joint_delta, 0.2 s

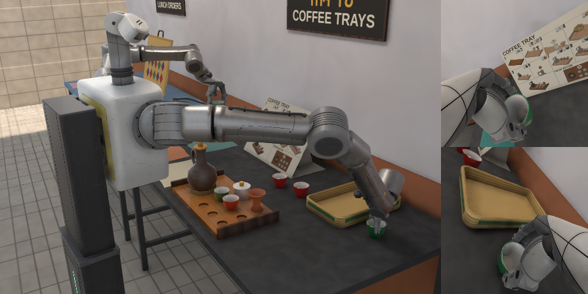R joints 76 58 -131 65 26 23 72, 722 -405 43, 0 -1 -100, 76 65 -1, 50, tips 13 16 134, 26 82 136, 7 83 135, -11 45 62. L joints 70 88 -68 98 -106 58 -134, 638 426 303, 1 0 -100, -98 -21 -1, 49, tips 13 -17 134, 26 -82 136, 7 -83 135, -11 -47 60. Torso joints 784. Base. Camera -377 -1197 828, 50 79 -36, 84 -55 -4

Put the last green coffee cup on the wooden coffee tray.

R516511493517493498508485t501509499i500495500m500495499r500501499 L500501500501500500500485t500490499i499504500m500505499r500500500 B500500500
